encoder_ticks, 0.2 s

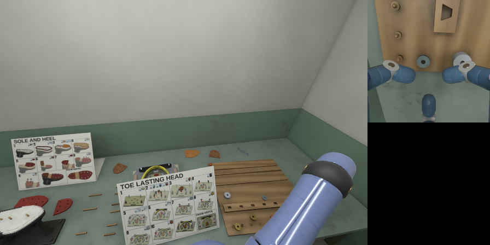R joints 61 59 -7 60 7 62 -37, 320 -546 90, 0 1 -100, 86 -52 -1, 36, tips 0 -26 133, 23 13 133, -22 13 133. Torso joints 583. Base. Camera 27 136 807, 82 -14 -56, -16 -99 0
2745,2719,1970,2732,2125,2753,1627,36,0,-26,133,23,13,133,-22,13,133,583,0,0,2048

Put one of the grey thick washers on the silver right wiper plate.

2761,2764,1973,2707,2131,2726,1621,37,0,-26,133,23,14,133,-23,14,133,583,0,0,2048
